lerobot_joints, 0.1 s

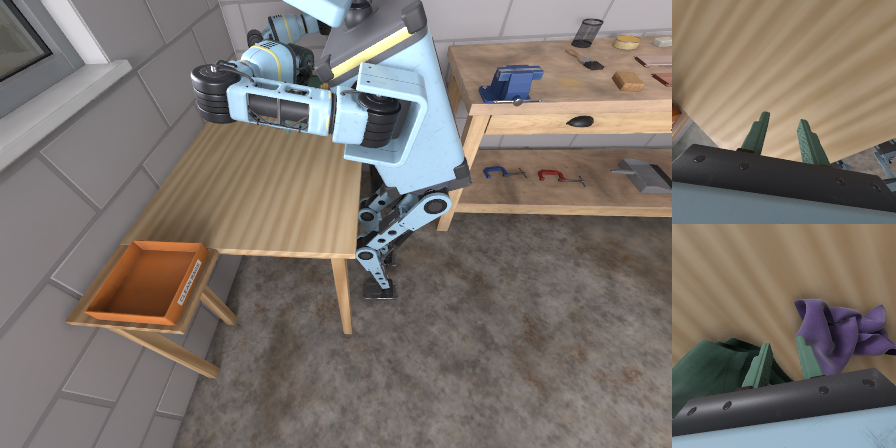R joints 114 57 -97 79 -89 81 -46, 566 -429 887, 2 1 -100, 92 -39 1, 34. L joints 128 7 -95 124 -88 94 62, 327 8 969, 20 15 -97, -78 -58 -25, 40. Torso joints 414. Base. Camera 49 820 1481, 14 -62 -77, -99 -12 -8
{"right_j1.pos": 114.2, "right_j2.pos": 56.9, "right_j3.pos": -96.6, "right_j4.pos": 78.6, "right_j5.pos": -89.4, "right_j6.pos": 80.9, "right_j7.pos": -45.5, "right_grip.pos": 31, "left_j1.pos": 127.9, "left_j2.pos": 7.2, "left_j3.pos": -94.5, "left_j4.pos": 123.8, "left_j5.pos": -88.5, "left_j6.pos": 93.9, "left_j7.pos": 62.4, "left_grip.pos": 36, "t1.pos": 414.4, "forward.pos": 0.0, "left.pos": 0.0, "turn_left.pos": 0.0}

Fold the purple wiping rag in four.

{"right_j1.pos": 113.7, "right_j2.pos": 55.4, "right_j3.pos": -97.8, "right_j4.pos": 72.3, "right_j5.pos": -88.2, "right_j6.pos": 80.4, "right_j7.pos": -45.3, "right_grip.pos": 31, "left_j1.pos": 127.7, "left_j2.pos": 7.2, "left_j3.pos": -94.8, "left_j4.pos": 123.8, "left_j5.pos": -88.7, "left_j6.pos": 93.7, "left_j7.pos": 62.4, "left_grip.pos": 36, "t1.pos": 415.8, "forward.pos": -0.2, "left.pos": -0.3, "turn_left.pos": 0.0}
